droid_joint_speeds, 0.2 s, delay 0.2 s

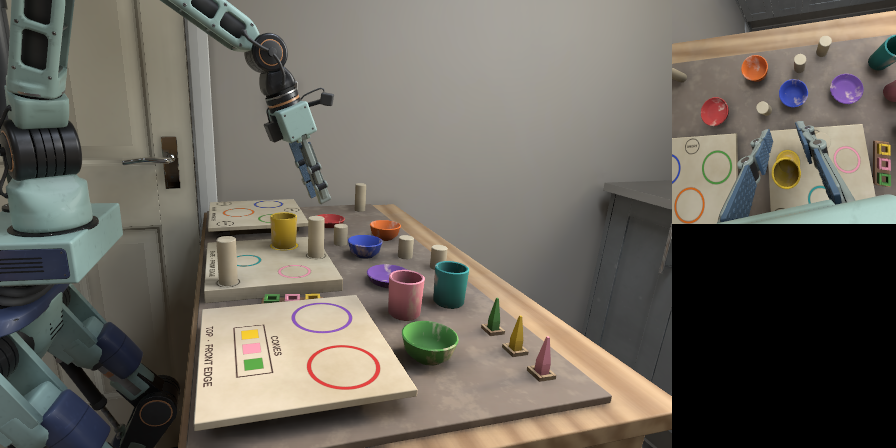R joints 53 19 59 114 -20 36 1, 538 12 158, 36 9 -93, 26 -97 0, 43. Torso joints 329. Base. Camera 433 -885 366, 15 94 -30, 99 -15 2

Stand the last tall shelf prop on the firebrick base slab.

[-0.81, 0.27, -0.28, -0.43, -0.30, 0.24, 0.42, 0.67, -0.001, 0.000, 0.000, 0.00]
